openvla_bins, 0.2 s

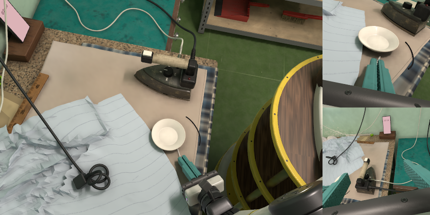R 271 -404 938, -87 35 34, -18 -88 44, 110. L 67 164 1080, -42 -52 75, 90 -35 26, 2. Camera 1052, 9 -45 -89

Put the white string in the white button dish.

129 128 128 128 128 128 255 131 119 106 128 128 127 0
